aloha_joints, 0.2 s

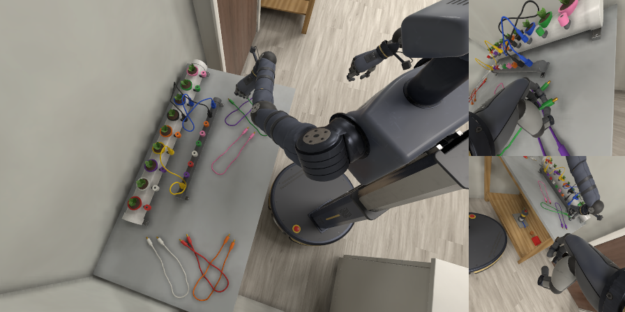R joints 50 89 -91 126 94 -28 -49, 309 -279 140, 0 0 -100, 34 94 0, 12, tips 18 28 107, 18 66 108, 6 44 74, -10 41 66, -21 39 60. L joints 48 -1 -63 45 12 -99 125, 580 119 25, -1 0 -100, -12 -99 0, 0, tips 18 -35 105, 18 -57 108, 7 -44 63, -10 -41 57, -22 -41 52. Torso joints 781. Base. Camera -9 483 1106, 30 -13 -94, -54 -84 -5
[0.834, -0.014, -1.094, 0.787, 0.215, -1.723, 2.190, 0.00, 0.018, -0.035, 0.105, 0.018, -0.057, 0.108, 0.007, -0.044, 0.063, -0.010, -0.041, 0.057, -0.022, -0.041, 0.052, 0.878, 1.551, -1.589, 2.204, 1.644, -0.489, -0.853, 0.12, 0.018, 0.028, 0.107, 0.018, 0.066, 0.108, 0.006, 0.044, 0.074, -0.010, 0.041, 0.066, -0.021, 0.039, 0.060, 0.781, 0.000, 0.000, 0.000]

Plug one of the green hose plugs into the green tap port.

[0.823, 0.068, -1.124, 0.968, 0.217, -1.765, 2.076, 0.00, 0.020, -0.051, 0.096, 0.022, -0.040, 0.097, 0.007, -0.045, 0.063, -0.010, -0.042, 0.057, -0.021, -0.041, 0.052, 0.877, 1.551, -1.590, 2.203, 1.644, -0.488, -0.855, 0.12, 0.018, 0.028, 0.107, 0.018, 0.066, 0.108, 0.006, 0.044, 0.074, -0.010, 0.041, 0.066, -0.021, 0.039, 0.060, 0.781, 0.000, 0.000, 0.000]
